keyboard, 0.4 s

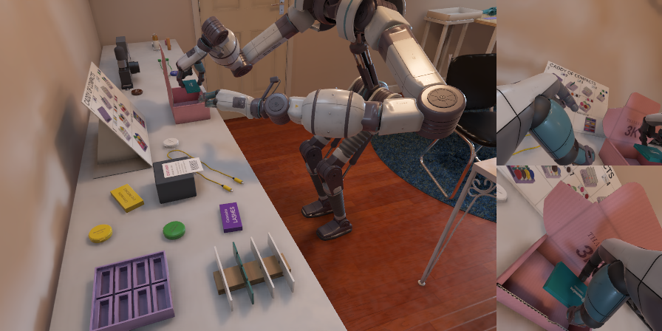R -265 497 1385, -10 94 32, -95 0 -30, 34, tips 21 19 153, 22 92 155, 9 55 79. L -130 457 1077, -56 39 73, 82 38 42, 51, tips 22 -9 153, 22 -106 154, 8 -54 93. Base. Camera 1448, -1 56 83, 100 2 0

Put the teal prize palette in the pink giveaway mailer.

R> a2 f14 s1 x15
